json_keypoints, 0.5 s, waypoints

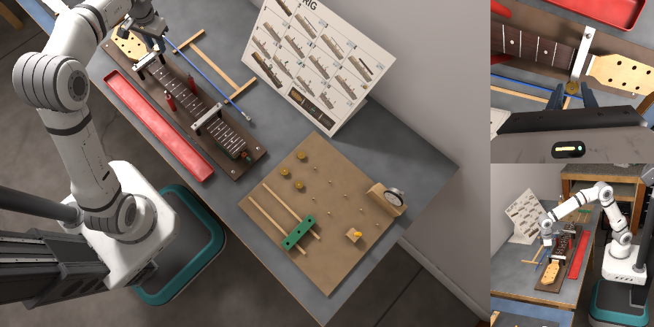R 495 322 93, 0 0 -100, -37 93 0, 34. Camera 251 -363 891, 20 23 -95, 72 -70 -2
{"arm": {"points": [494.3, 321.7, 212.6, 504.4, 297.1, 92.5, 484.7, 347.2, 92.7]}}

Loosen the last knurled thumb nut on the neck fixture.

{"arm": {"points": [494.6, 321.8, 211.7, 475.7, 303.7, 91.7, 512.9, 340.2, 91.7]}}
